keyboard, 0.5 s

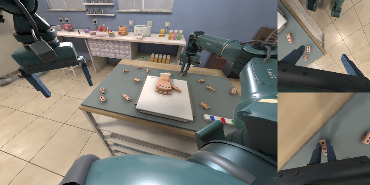R 313 344 592, -1 100 0, 69 1 -73, 16. L -219 193 237, 0 100 0, -90 0 -45, 110. Base. Head -26 42. Camera 378, 0 68 74, 100 0 0

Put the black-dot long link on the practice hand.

R> a7 r42 s11 q3 x16
